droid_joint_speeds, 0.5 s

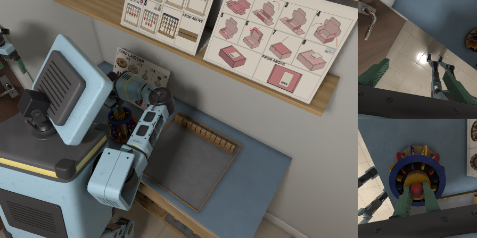R joints 116 12 -99 89 -83 82 7, 478 -3 189, 0 0 -100, 93 -36 0, 24. L joints 167 66 -114 100 -63 116 -145, 377 414 463, 0 1 -100, 0 -100 -1, 110. Torso joints 463. Base. Camera -287 -538 1157, 63 17 -76, 26 -97 0

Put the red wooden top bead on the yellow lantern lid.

[0.01, 0.00, 0.01, 0.00, 0.01, 0.01, 0.00, 1.00, 0.00, 0.00, 0.00, 0.00, 0.00, 0.00, 0.00, 0.00, 0.000, 0.000, 0.000, 0.000]
